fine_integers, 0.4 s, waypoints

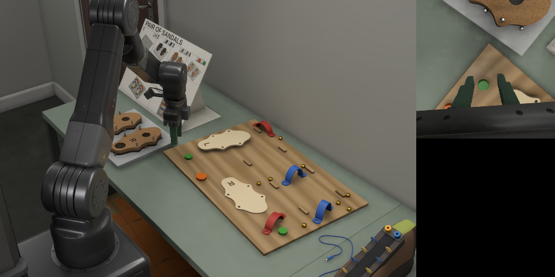R 528 285 83, 0 1 -100, 77 63 0, 38. Base. Camera -298 -968 1071, 50 66 -55, 79 -61 -1
52808,28462,8296,-13415,-28343,-78,3821,0,0,0

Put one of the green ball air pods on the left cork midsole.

54715,24632,6116,-13449,-28368,-1,3821,-7,16,-1
